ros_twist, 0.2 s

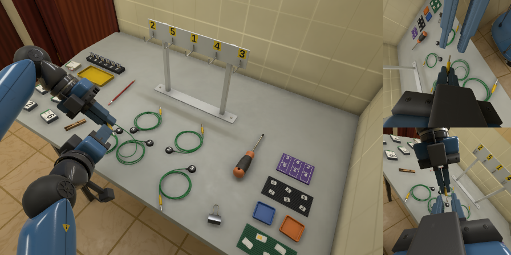R 425 184 969, 73 56 -38, 64 -39 66, 22. L 473 230 942, 28 -66 -70, -68 37 -63, 7. Camera 269 -224 1424, 52 42 -74, 65 -76 2

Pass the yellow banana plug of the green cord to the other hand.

right_twist: {linear: {x: -0.103, y: -0.180, z: 0.014}, angular: {x: 0.14, y: 0.53, z: -0.24}}
right_gripper: {position: 0.022}
left_twist: {linear: {x: -0.027, y: -0.041, z: -0.084}, angular: {x: 0.30, y: 0.71, z: 0.28}}
left_gripper: {position: 0.000}
